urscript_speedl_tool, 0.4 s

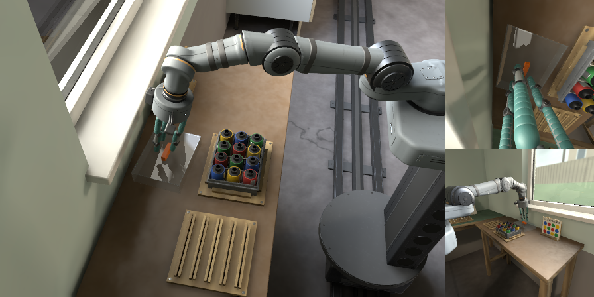R -155 956 802, -22 98 -1, 71 17 69, 38. Base. Camera 1046, 1 77 63, 100 -1 0

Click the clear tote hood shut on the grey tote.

speedl(in_tool([-0.007, 0.011, 0.055, 0.00, 0.00, 0.00]), a=5)
rq_move(180)
set_base([0.000, 0.000, 0.000])
